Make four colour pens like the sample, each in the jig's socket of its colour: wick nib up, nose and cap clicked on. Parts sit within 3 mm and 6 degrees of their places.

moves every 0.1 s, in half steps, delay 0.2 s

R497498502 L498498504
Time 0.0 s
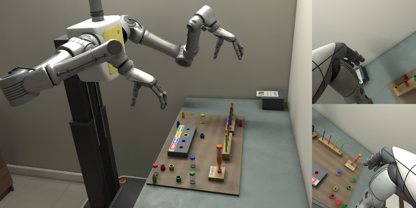C525 R483620509500600500596500472104t509490633i525612635m507613635r489613631e381581477 L580614614500600500404500528104t509510633i525388635m506387635r489387631e532627678

hold
Lr500511501
Lr499545493
Li501500500r499563468
Lr500553443
Lr500524450
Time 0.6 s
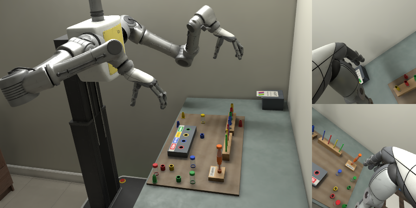C525 R483620509500600500596500472104t509490633i525612635m507613635r489613631e381581477 L580614614500600500404500528104t509510633i525388635m506387635r488433622e532627678

Lr501504473
hold
Lr501500498
hold
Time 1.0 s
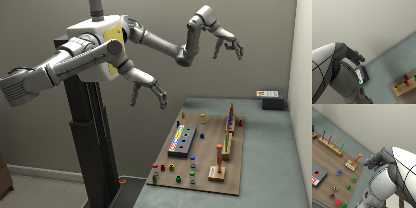C525 R483620509500600500596500472104t509490633i525612635m507613635r489613631e381581477 L580614614500600500404500528104t509510633i526388635m506387635r489457571e532627678

Rr500489501
Rr499455493
Ri501500500r499437468
Rr500448443
Rr500477450
hold
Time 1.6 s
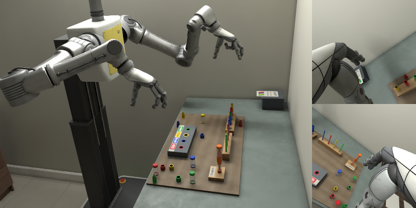C525 R483620509500600500596500472104t509490633i525612635m507613635r488555611e381581477 L580614614500600500404500528104t509510633i526388635m506387635r489457571e532627678

Rr501500492
Lt500498501i500501500
L498504497t501494501i500504501m500504500
L496510488t501491501i500507501m500507500e502498503
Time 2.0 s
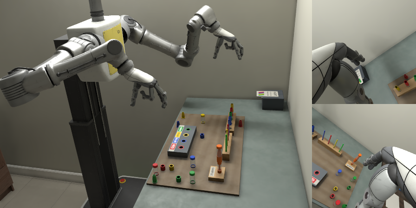C525 R483620509500600500596500472104t509490633i526612635m507613635r489544572e381581477 L580614614500600500404500528104t509510633i526388635m506387635r489457571e532627678

L496522478500502500500t502490500i500510500m500510500e504494512
L498536470500504500500i500511500m500511500e498502507
L496548464500506500500i500509499m500511500e489516495
L495556459497506500500t500498499i500509500m500511500e486524488
